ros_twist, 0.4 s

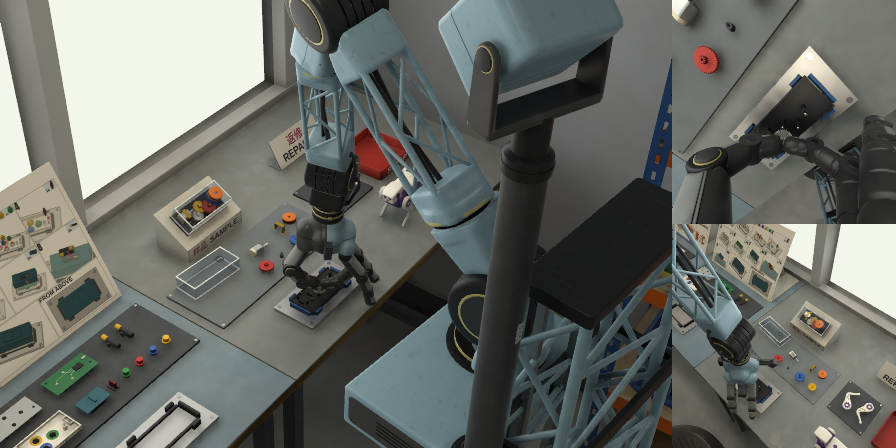R 509 -70 840, 4 6 -100, -68 -73 -7, 0, tips 0 -14 158, 30 109 170, 0 9 160, -30 96 176. Camera -540 1043 2237, 52 -57 -63, -73 -68 1

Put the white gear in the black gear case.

twist: {linear: {x: 0.000, y: 0.000, z: -0.013}, angular: {x: 0.00, y: 0.00, z: 0.00}}
gripper: {position: 0.000}
thumb: {thumb_x: 0.000, thumb_y: 0.000, thumb_z: 0.000}
index: {index_x: 0.000, index_y: 0.000, index_z: 0.000}
middle: {middle_x: 0.000, middle_y: 0.000, middle_z: 0.000}
ring: {ring_x: 0.000, ring_y: 0.000, ring_z: 0.000}
